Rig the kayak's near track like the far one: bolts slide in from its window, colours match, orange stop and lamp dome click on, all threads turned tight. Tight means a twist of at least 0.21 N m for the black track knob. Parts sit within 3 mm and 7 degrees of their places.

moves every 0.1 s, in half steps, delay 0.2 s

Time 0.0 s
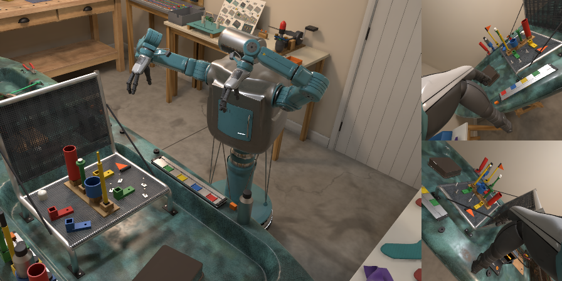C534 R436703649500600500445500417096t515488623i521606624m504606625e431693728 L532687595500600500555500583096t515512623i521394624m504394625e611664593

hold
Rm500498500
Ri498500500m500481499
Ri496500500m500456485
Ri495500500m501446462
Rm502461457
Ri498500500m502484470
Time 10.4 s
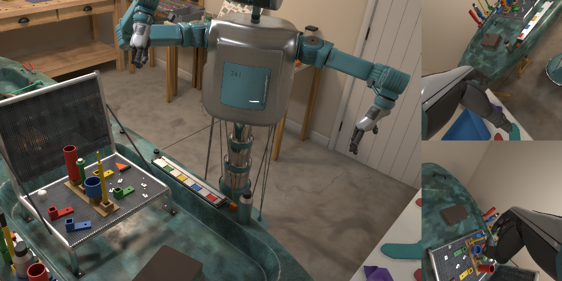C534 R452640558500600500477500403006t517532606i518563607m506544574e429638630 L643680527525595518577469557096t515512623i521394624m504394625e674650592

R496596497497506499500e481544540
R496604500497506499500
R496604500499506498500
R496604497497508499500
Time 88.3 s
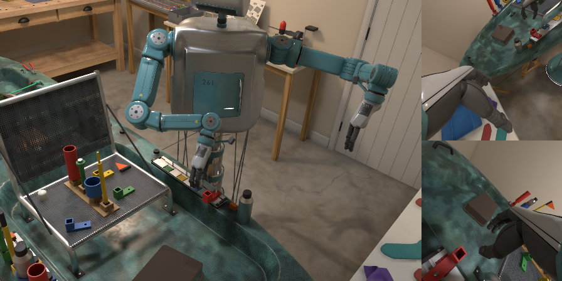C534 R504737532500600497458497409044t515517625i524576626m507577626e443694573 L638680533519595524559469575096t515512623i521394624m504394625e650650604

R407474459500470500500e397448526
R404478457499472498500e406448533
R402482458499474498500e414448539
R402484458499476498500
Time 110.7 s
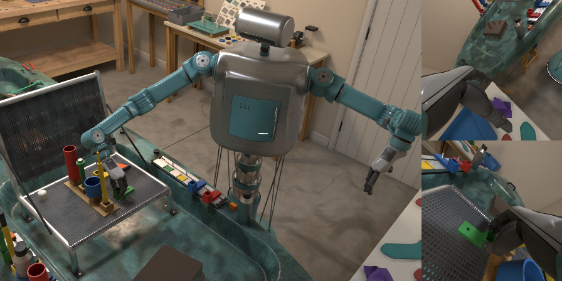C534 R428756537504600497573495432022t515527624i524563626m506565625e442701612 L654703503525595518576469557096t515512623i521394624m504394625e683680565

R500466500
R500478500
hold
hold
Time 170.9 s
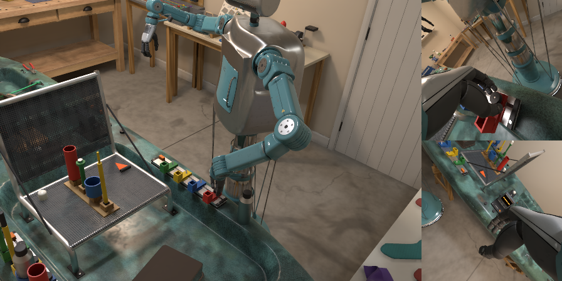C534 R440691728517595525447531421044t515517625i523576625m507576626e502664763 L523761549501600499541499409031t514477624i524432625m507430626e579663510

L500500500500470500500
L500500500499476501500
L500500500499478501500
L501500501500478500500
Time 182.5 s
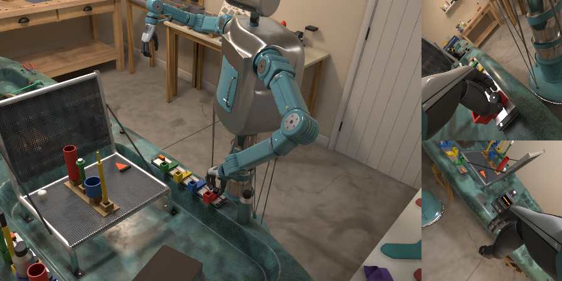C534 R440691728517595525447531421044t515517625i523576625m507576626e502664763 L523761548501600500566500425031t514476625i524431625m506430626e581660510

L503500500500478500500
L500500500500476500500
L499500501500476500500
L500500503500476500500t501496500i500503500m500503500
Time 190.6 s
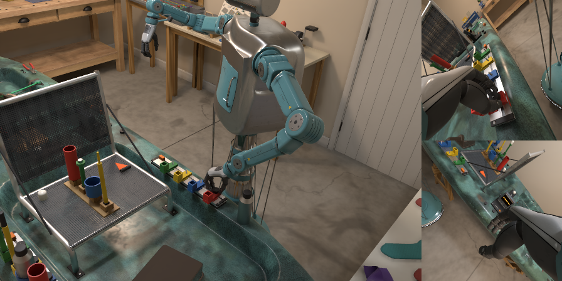C534 R440691728517595526447531421044t515517625i523576625m507576626e502664763 L524761549501600500583500444020t516470625i524436625m506434625e583659510

L500500500500524500500i499505499
L500500500500526500500t499489497i499506499m500506498
L499500501500526500500t499488497i499507498m500507498
L500500503500526500500t498491497i499506498m500506498
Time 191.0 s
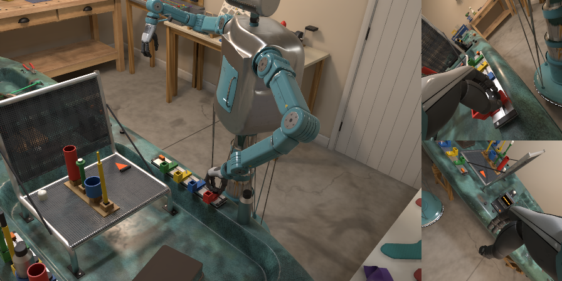C534 R440691728517595525447531421044t515517625i523576625m507576626e502664763 L523761548501600500571500430020t517470624i524435626m506434625e580658509

L501500501500526500500m500505498
L500500500500528500500t498490497i500504499
L500500500500552500500
L499500501500586500500
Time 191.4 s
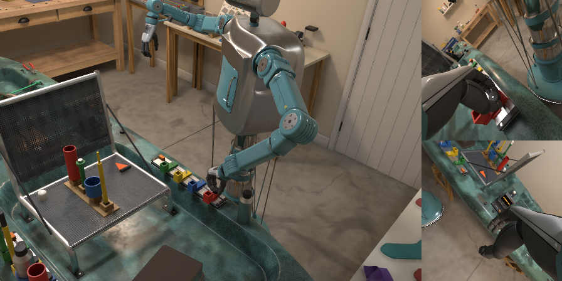C534 R440691728517595525447531421044t515517625i523576625m507576626e502664763 L524761548501600500559500419021t516471624i523436625m506434625e580660509

L500500500501606499500
L500500500501610499500t500488497i499504499m500506498
L499500501500610500500t500487497i499505499
L500500503500610500500t500486496i499506498m500507497
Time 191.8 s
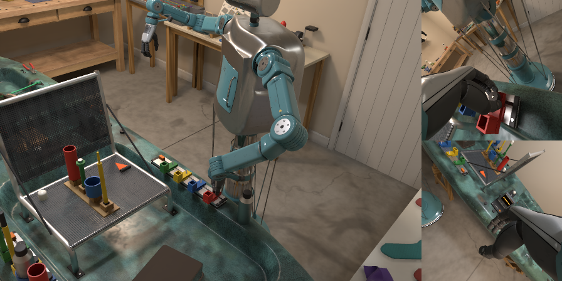C534 R440691728517595526447531421044t515517625i523576625m507576626e502664763 L524761548500600500499500400020t515471624i524436625m506434625e573666510

L501500501500610500500m500507498
L500500503500610500500t499488497i499504499m500505498
L500500503499612499500t500495499i500501500m500502499
L503500503499606499500t500501500i500499500m500499500
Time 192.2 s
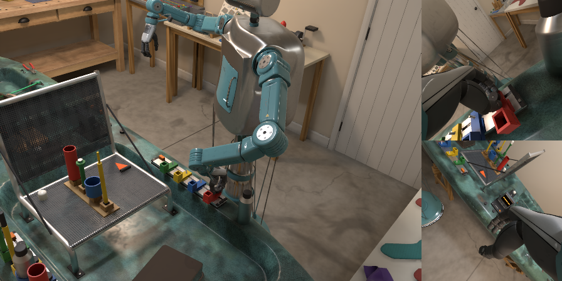C534 R440691728517595526447531421044t515517625i523576625m507576626e502664763 L523761548500600501427501432020t516471624i524437625m506435625e560675514

L503500503499538499500i500499500m500498500
L503500503499452499500t499501500i500498500m500497500
L501502501499402501500t499501500i500497500m500497500
L501502499499390501500t499502499i500496500m500497500
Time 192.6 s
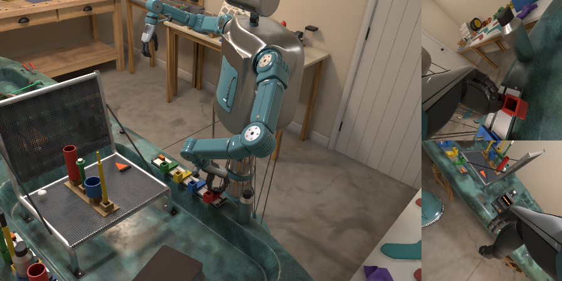C534 R440692728517595525447531421044t515517625i523576625m507576626e502664763 L524761549501600500407501462025t516474625i524435625m506433625e554679517

L500502500500388500500m500499500e561466477
L500500500500388500500
L499500499500388500500t500501500
L500500497500388500500
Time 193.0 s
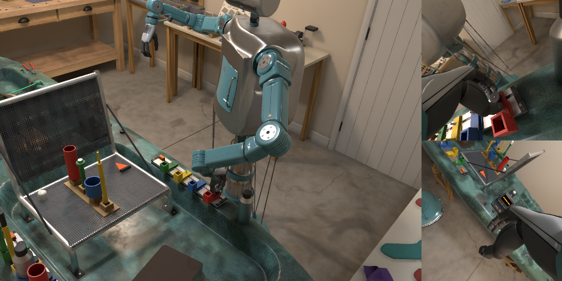C534 R440692728517595525447531421044t515517625i523576625m507576626e502664763 L523761549501600500464500407030t515476624i524432625m506431625e566673512

L501500499499388501500
L500500500499392501500
L500500500500418500500t500499500i500499500
L500498500501450501500
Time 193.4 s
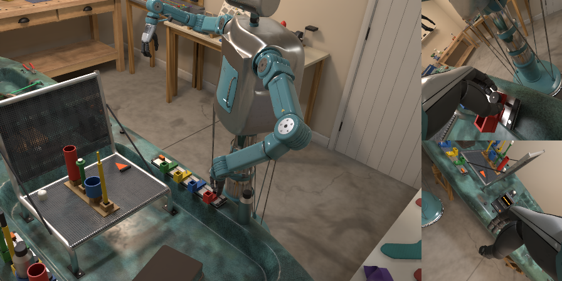C534 R440691728517595525447531421044t515517625i523576625m507576626e502664763 L523761548501600500534499406031t515477624i524431625m506431625e576665510

L500500500500470500500
L501502501500476500500
L500500500499478501500
L500500500499478501500
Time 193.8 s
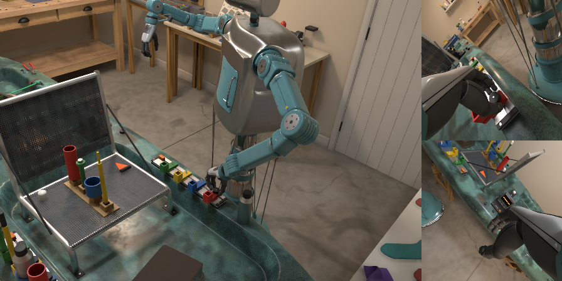C534 R440691728517595525447531421044t515517625i523576625m507576626e502664763 L523761548501600500565499424030t515476624i524431625m506431625e581660510

L500500500500476500500
L500500500500476500500
L500500503500476500500
L500500503501476499500t500495500i500505500m500505500
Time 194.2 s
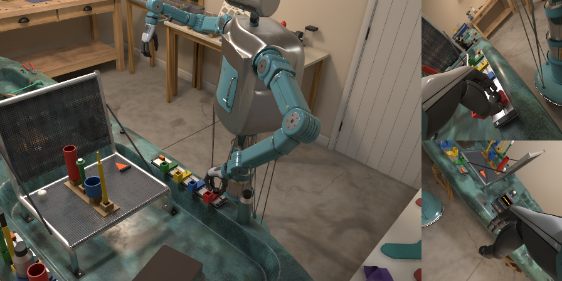C534 R440691728517595525447531421044t515517625i523576625m507576626e501664763 L523761548501600500579499438030t515476624i524430625m506431625e582659510

L501500501501472499500
L499500499500468500500i500505500m500505500
L499500499499468501500t500501500i500505500m501500500e523512510
L499500499499468501500i500505500
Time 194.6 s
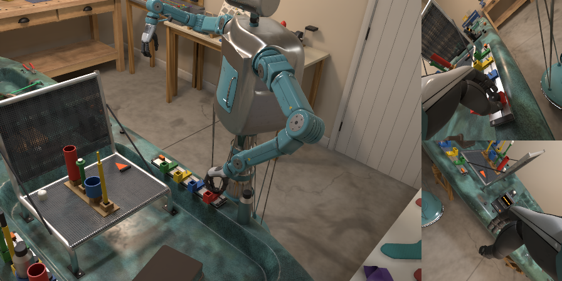C534 R440691728517595525447531421044t515517625i523576625m507576626e502664763 L524761549501600501589499455023t515473624i524435625m506434626e587661511

L499500499500468500500t501498500i499500500m500502499
L500500500500468500500t501492498i499500499m499504498
Lt501488497i499502499m499506498
L500500500500506500500
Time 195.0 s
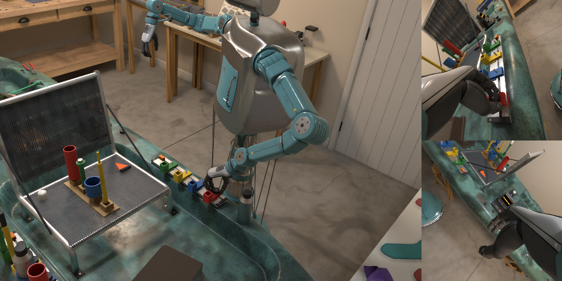C534 R440691728517595525447531421044t515517625i523576625m507576626e502664763 L523761549501600501597499474023t515474625i524437626m507434625e590663513

L499500499500524500500t501491498i500504499
L499500499500530500500
L500500500500532500500t500491498i499504499
L500500500500532500500t500490498
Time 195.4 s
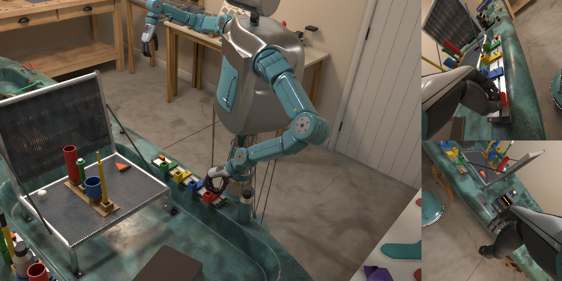C534 R440691728517595525447531421044t515517625i523576625m507576626e502664763 L523761549501600500594499466021t516472624i524438625m506435625e589662512

L500500500500530500500
L500500500500530500500
L500500500500528500500t499489497m500505498
Re499500499 L501500499500524500500t499490498e483494495
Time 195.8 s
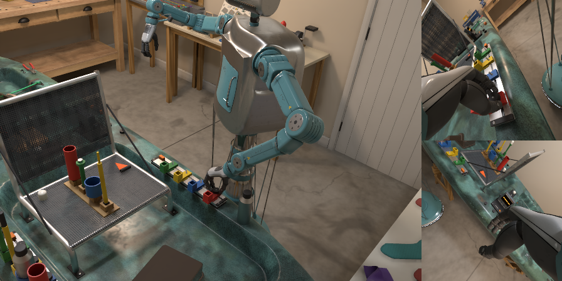C534 R440691728517595526447531421044t515517625i523576625m507576626e502664763 L523761549501600500585499448021t516472624i523437625m506435625e584660510

L501500499500524500500t498489497i500505498
L500500500500524500500t498488497m500506498
L499500501500524500500i499506498
L499500501500526500500
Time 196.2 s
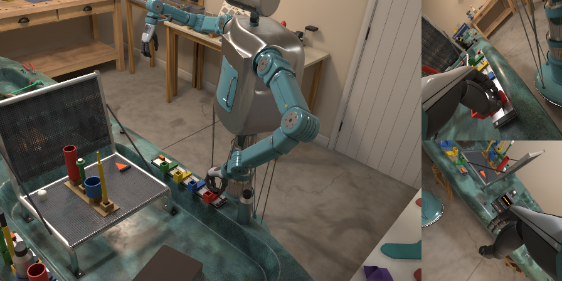C534 R440691728517595525447531421044t515517625i523576625m507576626e502664763 L524761548501600500575499433020t516471624i524437625m506435625e580658509

L499500501500526500500
L499500501500524500500
L499500501500532500500
L499500501501564499500
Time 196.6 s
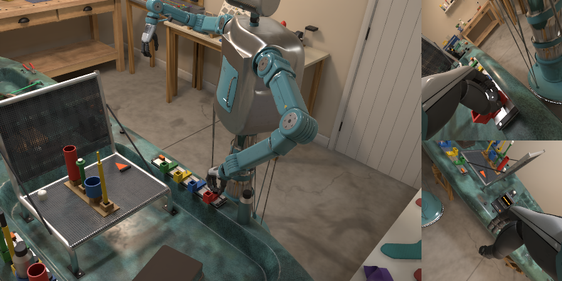C534 R440691728517595525447531421044t515517625i523576625m507576626e502664763 L524761548501600500561499421020t515472624i524437625m506435625e579659509

L499500501501594499500
L500500500501608501500
L500500500501610501500
L500500500500610500500
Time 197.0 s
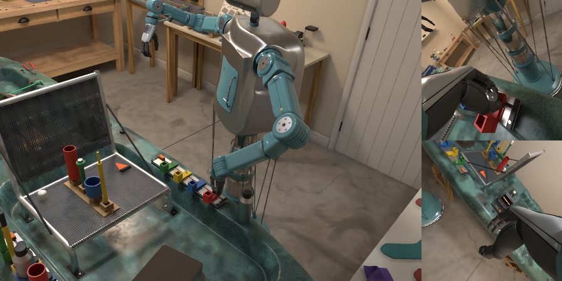C534 R440691728517595526447531421044t515517625i523576625m507576626e502664763 L524761549500600500513500401020t515472624i524438625m506435625e575664510

L500500503499612499500
L500500503499612499500t498487496
L501500501499612499500
L501500501499610499500
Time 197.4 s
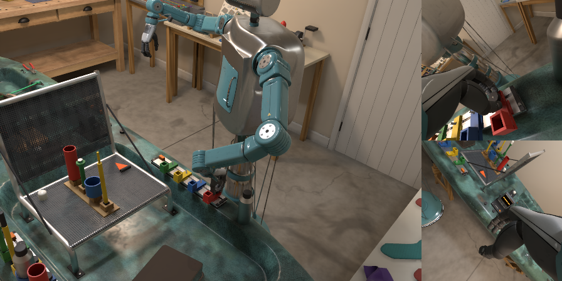C534 R440691728517595526447531421044t515517625i523576625m507576626e502664763 L523761548500600501437500422020t515472624i524438625m506436625e562673513

L500500503499600499500e447510517
L500500503499562499500
hold
L503500503500504500500
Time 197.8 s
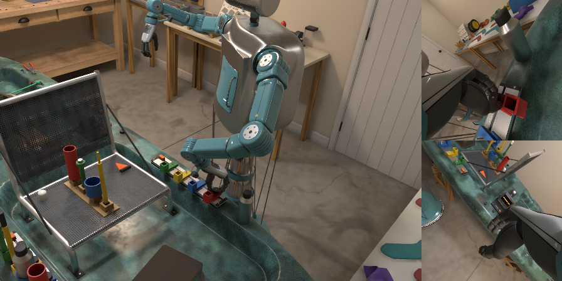C534 R440691728517595526447531421044t515517625i523576625m507576626e502664763 L523761548500600501401500485020t515472624i524438625m506436625e550678517

hold
hold
L503500503499496499500t498491498i500503500m500504499
L503500503499486499500t499497500i500501500m500501500
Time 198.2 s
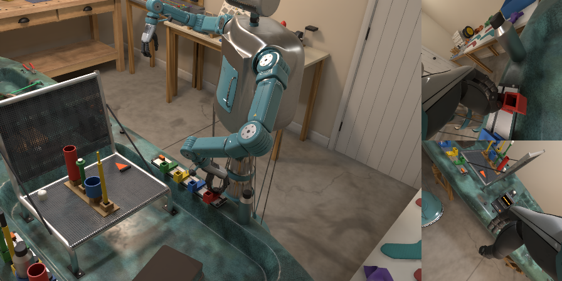C534 R440691728517595526447531421044t515517625i523576625m507576626e502664763 L523761548500600501401500490020t515472624i524438625m506436625e549678517

L503500503500450500500t500501500i500499500m500499500
L503500503499412501500t500501500
L501500501497394500500t500501500i500498500m500498500
L500500500500392500500t500502500i500498500m500497500
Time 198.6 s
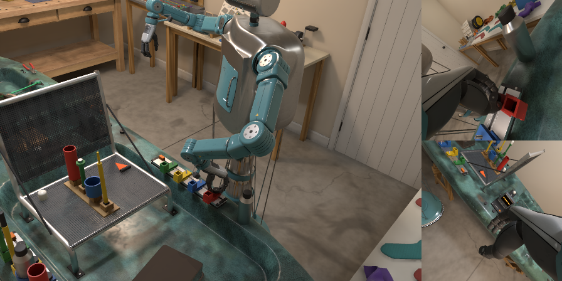C534 R440691728517595525447531421044t515517625i523576625m507576626e502664763 L523761549500600501406501465023t514474625i524436625m506434626e551677517

L500500500500390500500i500497500
L501502499500390500500t501502499e564460480
L501502499500392500500
L500500497500392500500t501500500i500499500m500499500
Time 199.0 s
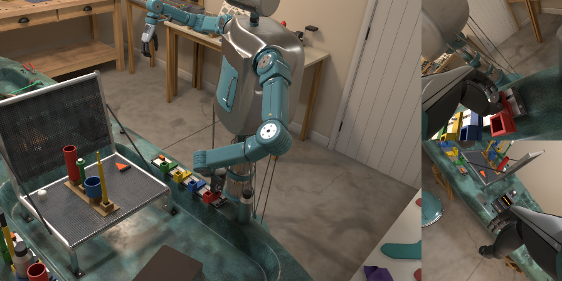C534 R440691728517595525447531421044t515517625i523576625m507576626e502664763 L523761549501600500461500408028t514476625i524434625m506432626e563673513

L501500499500390500500i500498500
L501500499499396501500
L501498501499426501500
L500498503500458500500
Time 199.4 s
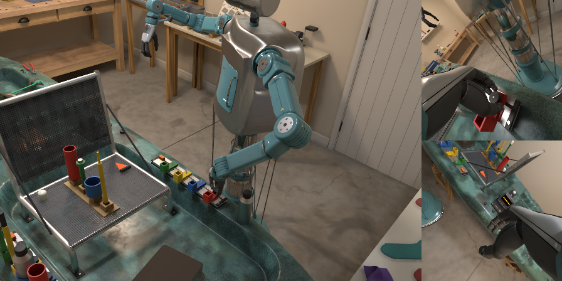C534 R440691728517595525447531421044t515517625i523576625m507576626e502664763 L523761548501600500547499412030t515476624i524432625m506431626e578662510

L500500500500474500500
L500502500500478500500
L503502500500480500500
L500500500500478500500
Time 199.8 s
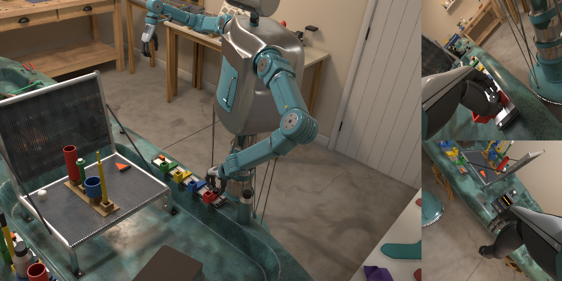C534 R440691728517595525447531421044t515517625i523576625m507576626e502664763 L523761548501600500568499427030t515476624i524431625m506431626e580659509

L500500500499478501500
L500500500500478500500
L500500503500478500500
L500500503500476500500t500495500i500505500m500506500
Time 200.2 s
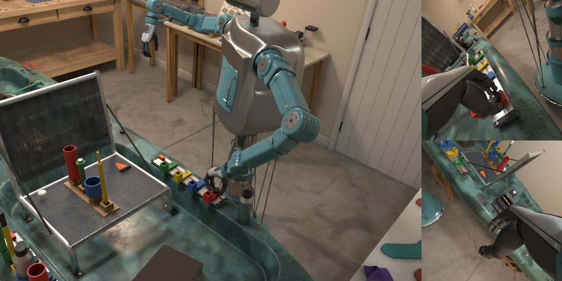C534 R440691728517595525447531421044t515517625i523576625m507576626e502664763 L523761548501600500579499438030t515476624i524431625m506431626e581658509

L501500501500472500500
L499500499500470500500t500495500i500505500m500506500
L499500499500468500500t500501500i500505500m500501499
L499500499500468500500i500505500e523514510
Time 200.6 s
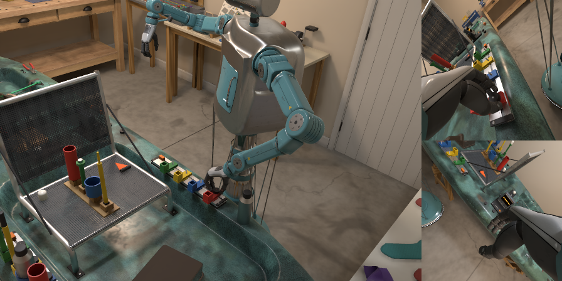C534 R440691728517595525447531421044t515517625i523576625m507576626e502664763 L524761549501600500589499455023t515473625i524436625m506434626e586661511

L499500499499468501500t501497499i499500500m500503499
L499500499499470501500t501491498i499501499m500505499
L500500500500480500500t501488498m500505499
L500500500500502500500i499504499m500505498
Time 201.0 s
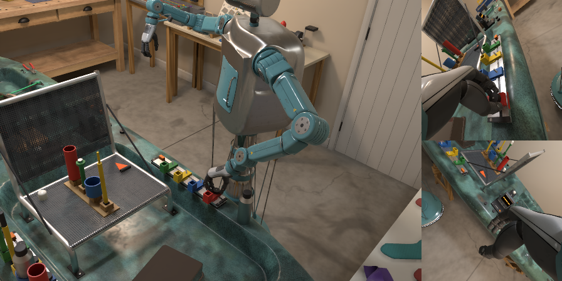C534 R440691728517595525447531421044t515517625i523576625m507576626e502664763 L523761549501600500597499476022t515474624i524438625m506436626e591664513

L500500500500520500500m500506498
L500500500500528500500
L500500500500530500500
L500502500500532500500
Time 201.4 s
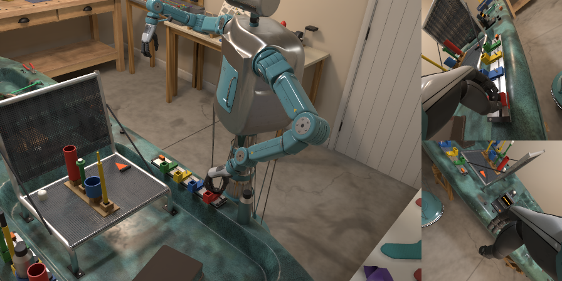C534 R440691728517595525447531421044t515517625i523576625m507576626e502664763 L523761549501600500595499470021t515472625i524438625m506436626e591663513

L500500500501532499500
L500500500501530499500
L500500500500526500500t500489497
L501502499500524500500
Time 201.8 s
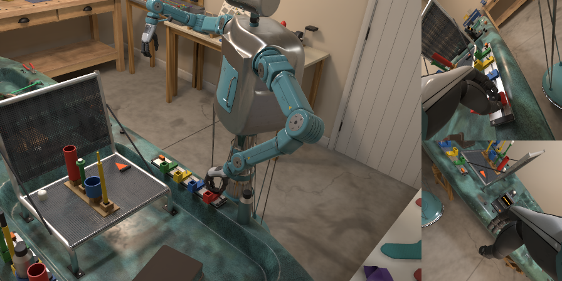C534 R440691728517595526447531421044t515517625i523576625m507576626e502664763 L523761549501600500586499449021t516473625i523438626m506436626e585660510

L501502499500524500500t499489497
L500500500500524500500t499489497i500505498m500506498
L501500501500526500500t499488497i499506498m500507497
L501500501500526500500t499487496
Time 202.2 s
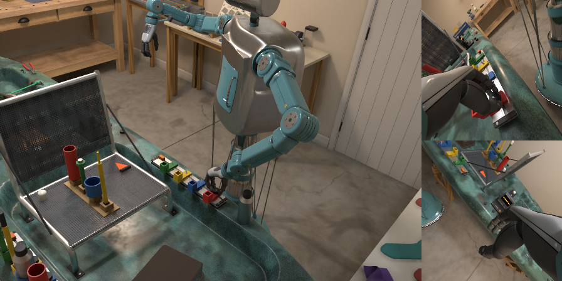C534 R440691728517595525447531421044t515517625i523576625m507576626e502664763 L523761548501600500576499435020t516472624i524437626m506436626e580658509

L499500501500524500500e500512503
L499500501500524500500
L500500500501526501500
L500500500500552500500
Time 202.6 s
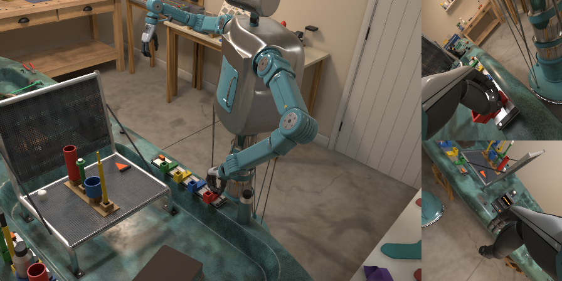C534 R440691728517595525447531421044t515517625i523576625m507576626e502664763 L524761549501600500561499420020t516472624i524438625m506436625e579660509

L500500500500586500500
L500500500501606499500
L500500500501610499500
L500500500500610500500
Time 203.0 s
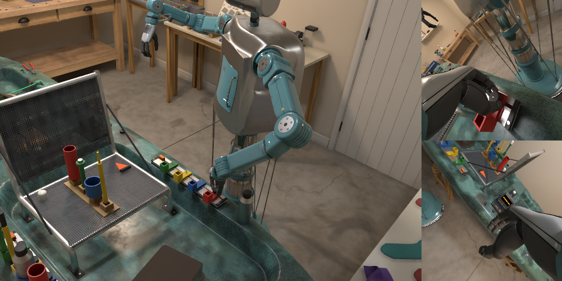C534 R440691728517595526447531421044t515517625i523576625m507576626e502664763 L524761549500600500520500402020t516472624i524438625m506436625e576664510

L500500500500610500500
L500500500499612499500e430532518
L500500500499612499500t498489497i500505499m500506498
L500500500500610500500t499495499i500502499m500503499
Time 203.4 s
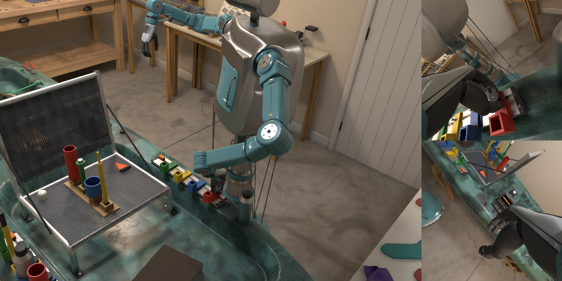C534 R440691728517595526447531421044t515517625i523576625m507576626e502664763 L524761549500600501442501419020t516472624i523438625m506436625e564674513

L501500501500604500500t500501500i500499500m500499500
L501500501497538500500m500499500
L501500501497452500500t500501500i500498500m500498500
L500502500500402500500t500501500i500497500m500497500
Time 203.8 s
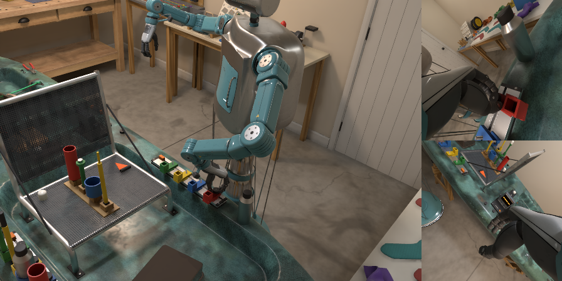C534 R440691728517595526447531421044t515517625i523576625m507576626e501664763 L524761549501600501402501479023t516474625i524437625m506436626e551678517

L501502499500390500500t500503500i499496500m500496500e554474479
L500500500499390499500
L500500500499390499500i500499500
L500500497499388501500t501502500
